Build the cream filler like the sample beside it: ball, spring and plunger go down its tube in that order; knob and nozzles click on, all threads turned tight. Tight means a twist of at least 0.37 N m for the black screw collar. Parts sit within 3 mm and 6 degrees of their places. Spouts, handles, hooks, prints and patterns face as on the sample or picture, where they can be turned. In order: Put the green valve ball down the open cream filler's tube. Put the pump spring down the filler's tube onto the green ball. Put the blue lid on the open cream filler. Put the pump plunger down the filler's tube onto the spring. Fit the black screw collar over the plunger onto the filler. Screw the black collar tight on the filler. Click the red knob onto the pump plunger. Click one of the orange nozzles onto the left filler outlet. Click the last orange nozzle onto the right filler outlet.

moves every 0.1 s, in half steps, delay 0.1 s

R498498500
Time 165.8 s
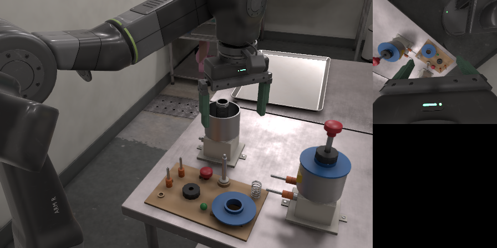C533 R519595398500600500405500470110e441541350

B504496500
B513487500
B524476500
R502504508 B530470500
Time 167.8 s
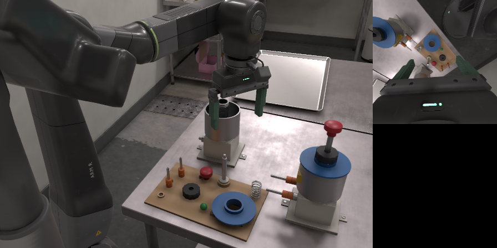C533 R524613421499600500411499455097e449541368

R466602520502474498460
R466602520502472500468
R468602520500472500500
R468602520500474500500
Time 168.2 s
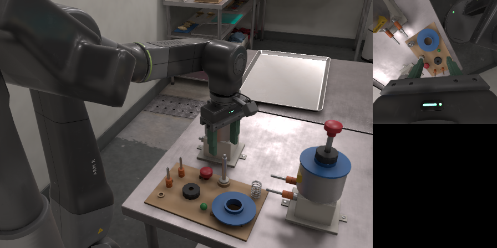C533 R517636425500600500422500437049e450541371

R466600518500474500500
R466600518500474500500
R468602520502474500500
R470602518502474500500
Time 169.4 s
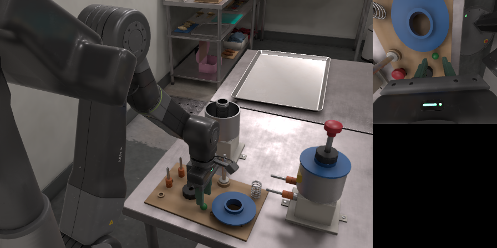C533 R505685433500600500453500412038e465550399

hold
R498498498
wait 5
R498498498
hold
R496498498
hold
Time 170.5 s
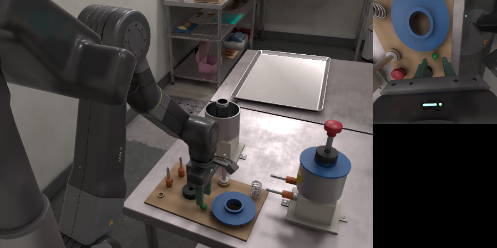C533 R505685432500600500453500412038e465550399

hold
R498514498
R496528496
R496534496
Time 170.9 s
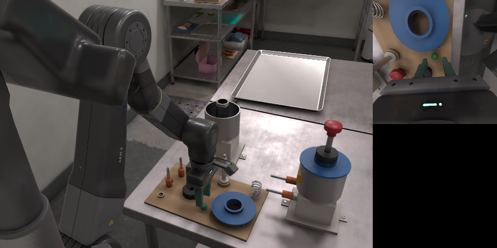C533 R505688432500600500453500412038e466551400

R498532498
R498526498
R498516498
R498506500
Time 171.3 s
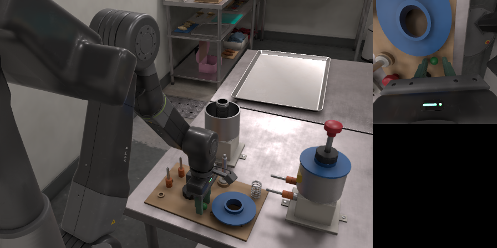C533 R505694432500600500453500412038e469554405

hold
hold
R500500498500500502480
hold
hold
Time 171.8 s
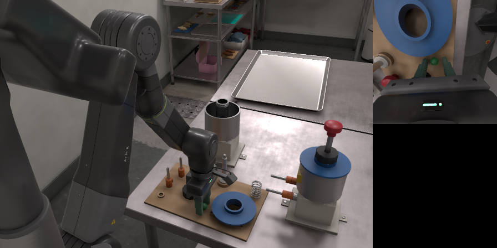C533 R505695432500600500453500411038e470554406

hold
hold
hold
R498476500500500498497
R500452506
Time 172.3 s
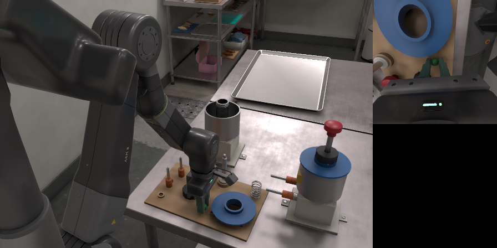C533 R505695432499600500453500411021e470555406

R506440526
R515438550
R521436570
R523434578
